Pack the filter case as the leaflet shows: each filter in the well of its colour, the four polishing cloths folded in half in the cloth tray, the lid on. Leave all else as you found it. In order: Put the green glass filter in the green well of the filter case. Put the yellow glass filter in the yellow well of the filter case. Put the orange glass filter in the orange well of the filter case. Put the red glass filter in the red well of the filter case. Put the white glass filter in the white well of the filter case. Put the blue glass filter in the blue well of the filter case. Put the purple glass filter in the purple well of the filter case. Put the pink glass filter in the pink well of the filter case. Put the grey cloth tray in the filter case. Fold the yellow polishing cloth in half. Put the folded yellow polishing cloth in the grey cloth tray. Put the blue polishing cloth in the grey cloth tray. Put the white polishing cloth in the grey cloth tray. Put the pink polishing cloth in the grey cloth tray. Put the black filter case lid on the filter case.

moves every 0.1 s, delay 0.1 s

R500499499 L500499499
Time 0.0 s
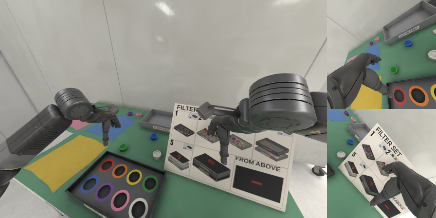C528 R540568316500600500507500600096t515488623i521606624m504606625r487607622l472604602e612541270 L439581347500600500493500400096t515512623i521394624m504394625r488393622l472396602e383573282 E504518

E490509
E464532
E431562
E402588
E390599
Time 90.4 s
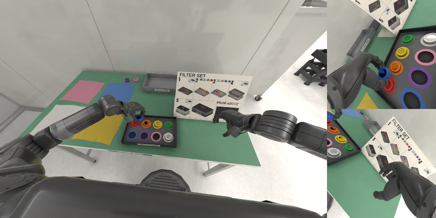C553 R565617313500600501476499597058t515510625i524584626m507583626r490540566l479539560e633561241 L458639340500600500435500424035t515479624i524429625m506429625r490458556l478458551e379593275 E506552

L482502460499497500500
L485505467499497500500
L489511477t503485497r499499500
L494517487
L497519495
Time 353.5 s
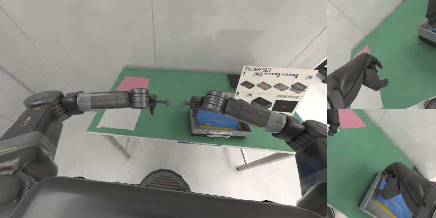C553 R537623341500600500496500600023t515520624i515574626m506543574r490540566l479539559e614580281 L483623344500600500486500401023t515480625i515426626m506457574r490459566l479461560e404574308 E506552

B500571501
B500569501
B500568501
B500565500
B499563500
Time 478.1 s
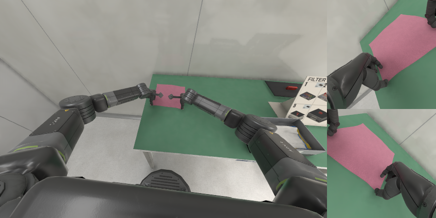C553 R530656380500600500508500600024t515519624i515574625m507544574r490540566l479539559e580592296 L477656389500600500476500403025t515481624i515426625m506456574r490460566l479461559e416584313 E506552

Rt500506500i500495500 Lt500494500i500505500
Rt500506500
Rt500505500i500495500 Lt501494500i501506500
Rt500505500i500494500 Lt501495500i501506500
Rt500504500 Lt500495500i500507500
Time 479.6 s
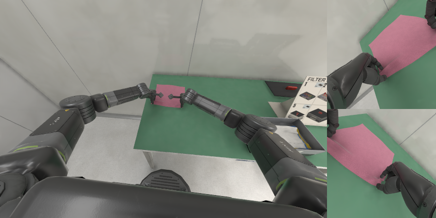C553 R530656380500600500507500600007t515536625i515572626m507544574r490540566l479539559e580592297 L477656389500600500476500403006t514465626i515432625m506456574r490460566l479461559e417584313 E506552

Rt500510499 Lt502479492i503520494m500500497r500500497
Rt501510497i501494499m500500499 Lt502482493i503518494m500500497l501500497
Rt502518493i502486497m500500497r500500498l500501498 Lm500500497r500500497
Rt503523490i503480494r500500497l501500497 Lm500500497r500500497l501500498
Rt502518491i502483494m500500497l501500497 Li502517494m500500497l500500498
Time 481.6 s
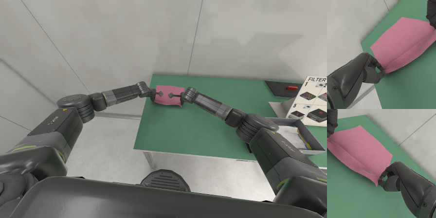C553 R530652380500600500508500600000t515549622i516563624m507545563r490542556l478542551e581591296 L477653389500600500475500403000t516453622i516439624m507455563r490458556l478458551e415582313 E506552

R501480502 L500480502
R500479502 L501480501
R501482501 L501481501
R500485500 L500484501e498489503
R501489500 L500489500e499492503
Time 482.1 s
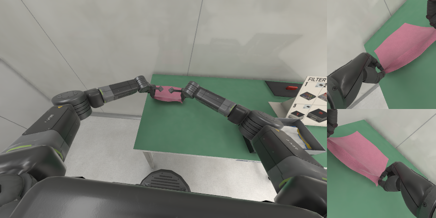C553 R530644381500600500508500600000t515549622i516563624m507545563r490543556l478542551e582588297 L477644390500600500476500403000t516453622i516439624m507455563r490458556l478458551e414578314 E506552

R500494500e500495503
hold
hold
L500499499
hold
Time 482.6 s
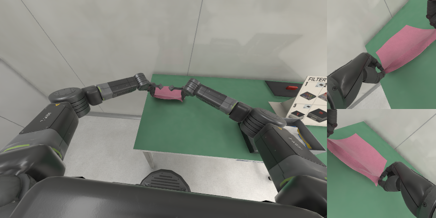C553 R530641381500600500508500600000t515549622i516563624m507545563r490543556l478542551e583586298 L477641390500600500475500403000t516453622i516439624m507455563r490458556l478458551e413576314 E506552

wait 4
L500498499
R501494498 L501494499
R501489498 L501488498
R501479498 L500479497
R500471497 L500471497
R501461496 L501461496
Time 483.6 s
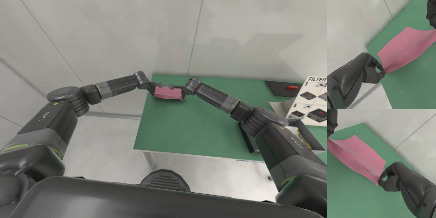C553 R530637381500600500507500600000t515549622i516563624m507545563r490543556l478542551e584584298 L477637390500600500476500403000t516453622i516439624m507455563r490458556l478458551e412574314 E506552

R501456495 L502455495
R502452493e509478504 L501452492
R502453489e509477504 L501453489e492477501
R503455485 L502455483e491476500
R503457480500499500500 L503457477500499500500
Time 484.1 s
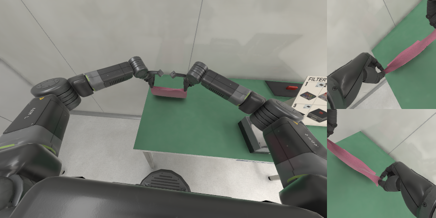C553 R531616378500600500508500600000t515549622i516563624m507545563r490543556l478542551e588575300 L478616387500600500475500403000t516453622i516439624m507455563r490458556l478458551e408565315 E506552

R504462474500498500500 L504462470500498500500
R505465470500497500500 L504464466500497500500
R505469468499497500500 L505468463499497500500
R505470467499497500500 L505470462499497500500
R505471466499497500500 L505471461
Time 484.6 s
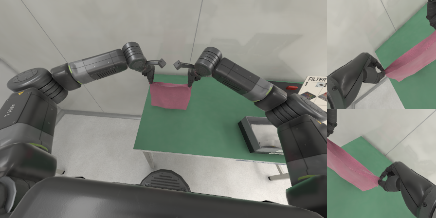C553 R533598366500600501504499600000t515549622i516563624m507545563r490543556l478542551e596569297 L479597373500600501479501402000t516453622i516439624m507455563r490458556l478458551e403557313 E506552

R505471466500497500500 L504471461500498501500
R505471466500497500500e515485492 L504471460500497501500e499483498
R505472466500497500500 L505472461500497500500e501481500
R505474468 L504474464499498500500
R503478471499498500500 L503478466499498500500
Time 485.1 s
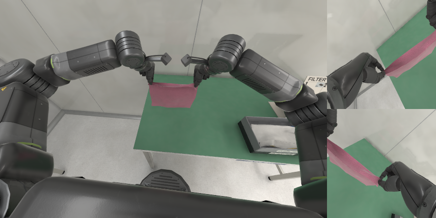C553 R535584349500600501499499600000t515549622i516563624m507545563r490543556l478542551e604562293 L482584354500600501484501401000t516453622i516439624m507455563r490458556l478458551e401549313 E506552

R501484473 L501484469
R500489475 L500489473
R499494479 L499493479
R499496485 L498496485
R499498492 L499498492
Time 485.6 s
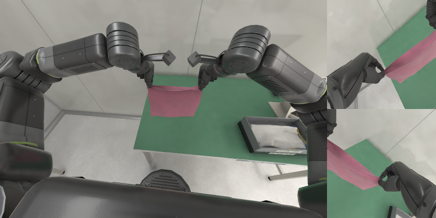C553 R536577337500600500497500600000t515549622i516563624m507545563r490543556l478542551e607559291 L482577340500600500485500401000t516453622i516439624m507455563r490458556l478458551e401545312 E506552

hold
hold
hold
hold
hold
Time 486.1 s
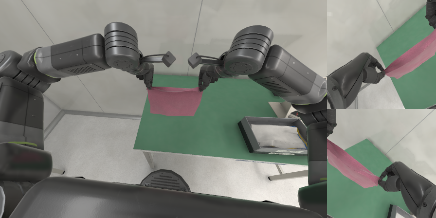C553 R536577335500600500497500600000t515549622i516563624m507545563r490543556l478542551e607559291 L482577338500600500485500401000t516453622i516439624m507455563r490458556l478458551e401545312 E506552

R499498498
hold
R499499498
hold
hold
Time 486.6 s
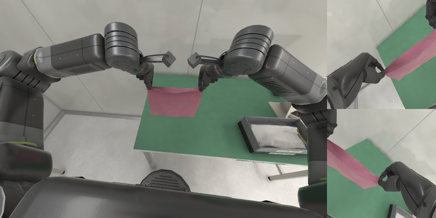C553 R536577335500600500497500600000t515549622i516563624m507545563r490543556l478542551e607559291 L482577338500600500485500401000t516453622i516439624m507455563r490458556l478458551e401545312 E506552

hold
hold
hold
hold
B500497500
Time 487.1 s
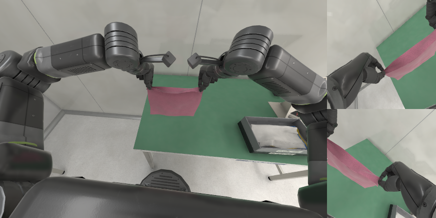C553 R536577335500600500497500600000t515549622i516563624m507545563r490543556l478542551e607559291 L482577338500600500485500401000t516453622i516439624m507455563r490458556l478458551e401545312 E506552

B499492500
B498485500
B497478500
B497471500
B496465501
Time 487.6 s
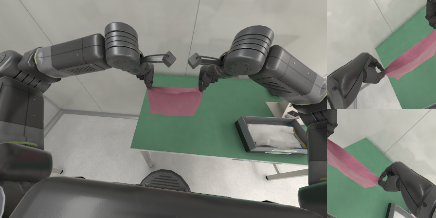C553 R536577334500600500497500600000t515549622i516563624m507545563r490543556l478542551e607559291 L483577338500600500485500401000t516453622i516439624m507455563r490458556l478458551e401545313 E506552

B495460501
B495455501
B494450500
B494446500
B493441500
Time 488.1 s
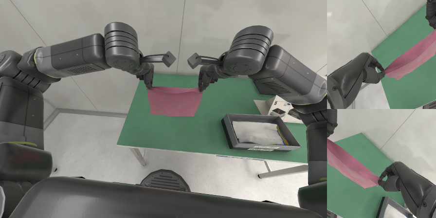C553 R536577334500600500497500600000t515549622i516563624m507545563r490543556l478542551e605559292 L482577338500600500485500401000t516453622i516439624m507455563r490458556l478458551e399545313 E506552

B493438501
B492435501
B492433501
B492431501
B492431501
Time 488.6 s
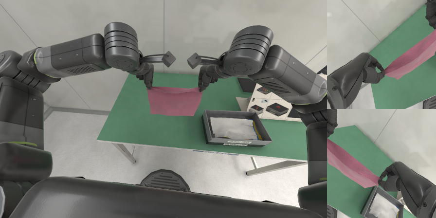C553 R536577335500600500497500600000t515549622i516563624m507545563r490543556l478542551e604559292 L482577338500600500485500401000t516453622i516439624m507455563r490458556l478458551e397545313 E506552

B492429500
B492430500
B492432501
L499499499 B492433501
B493435501
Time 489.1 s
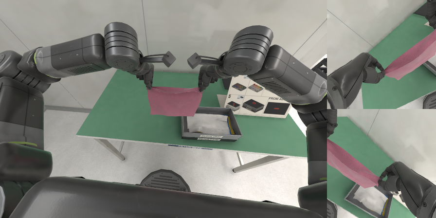C553 R535577335500600500497500600000t515549622i516563624m507545563r490543556l478542551e603559292 L482577338500600500485500401000t516453622i516439624m507455563r490458556l478458551e397545313 E506552

B493437500
B493441501
B493445501
B494449501
B495454500
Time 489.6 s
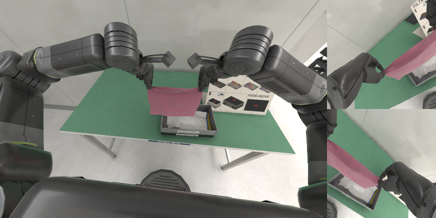C553 R535577335500600500497500600000t515549622i516563624m507545563r490543556l478542551e604559292 L482577338500600500485500401000t516453622i516439624m507455563r490458556l478458551e397545313 E506552

B495460500
B496466500
B497472500
B498478500
B498485500
